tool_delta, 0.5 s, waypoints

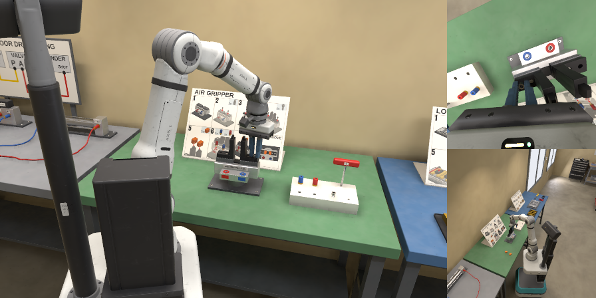R 121 540 1096, 1 100 0, -88 1 48, 12. Base. Camera 678, 1 43 90, 100 -2 0

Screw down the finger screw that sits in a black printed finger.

R499500500500500504515 B500500500
